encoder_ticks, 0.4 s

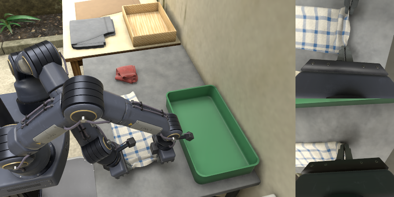R joints -2 46 -11 86 -8 53 -3, 519 -228 850, -8 11 -99, 6 -99 -11, 4. L joints -67 74 -9 72 -33 53 88, 395 -238 851, 41 14 -90, 11 -99 -10, 3. Torso joints 504. Base. Camera 356 -706 1714, 16 67 -73, 97 -23 0
2020,2568,1923,3023,1955,2646,2009,4,1289,2889,1942,2866,1678,2650,3052,3,504,0,0,2048

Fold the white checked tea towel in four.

1853,2527,1898,3023,1915,2730,2154,1,1279,2679,1903,3115,1638,2529,3063,0,504,0,0,2048
